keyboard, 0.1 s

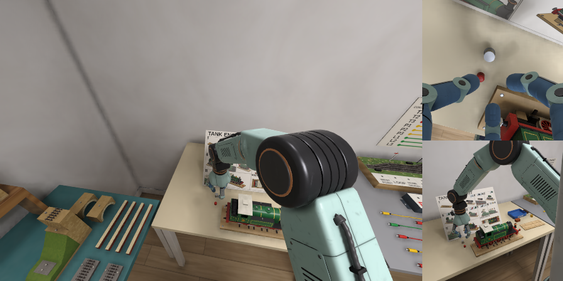R 37 639 413, 1 100 -1, 95 -1 -30, 33, tips 0 -24 147, 22 13 147, -21 12 147. Base. Camera 716, 0 63 78, 100 0 0

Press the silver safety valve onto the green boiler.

> a2 f8 w5 x11 thumb 0 2 0 index -1 -1 0 middle 2 -1 1
